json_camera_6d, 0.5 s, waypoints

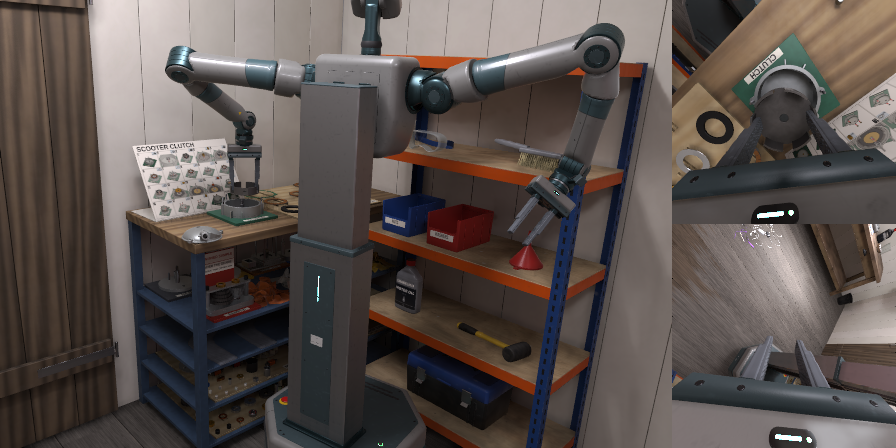R 504 32 1557, -64 75 -15, -76 -65 -2, 42. L -358 -146 2229, -4 96 28, -97 3 -23, 82. Base. Camera 1470, 4 -96 -28
{"right": {"position": [0.504, 0.032, 1.557], "rotation": [0.111, -0.103, -0.988, -0.759, -0.650, -0.017], "gripper": 0.042}, "left": {"position": [-0.358, -0.146, 2.229], "rotation": [0.230, 0.286, -0.930, -0.972, 0.027, -0.232], "gripper": 0.082}, "base": [0.000, 0.000, 0.000]}

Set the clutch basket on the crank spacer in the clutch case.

{"right": {"position": [0.504, 0.031, 1.558], "rotation": [0.112, -0.104, -0.988, -0.758, -0.652, -0.017], "gripper": 0.042}, "left": {"position": [-0.365, -0.140, 2.203], "rotation": [0.231, 0.280, -0.932, -0.972, 0.024, -0.234], "gripper": 0.087}, "base": [0.000, 0.000, 0.000]}
